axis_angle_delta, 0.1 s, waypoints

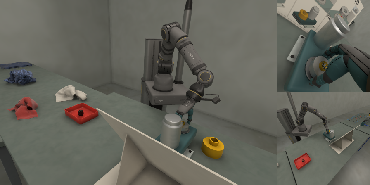R 508 -41 944, 0 0 -100, 38 -92 0, 66, tips 13 0 104, 18 78 105, 4 78 105. Base. Camera 1006 -305 1308, -91 13 -38, 13 99 3

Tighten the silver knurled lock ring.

position: -0.2 0.0 0.0; rotation: 0.00 0.00 1.00 34.5; gripper: 6.5; thumb: 0.0 0.0 0.0; index: 0.0 0.0 0.0; middle: 0.0 0.0 0.0
base: 0.0 0.0 0.0
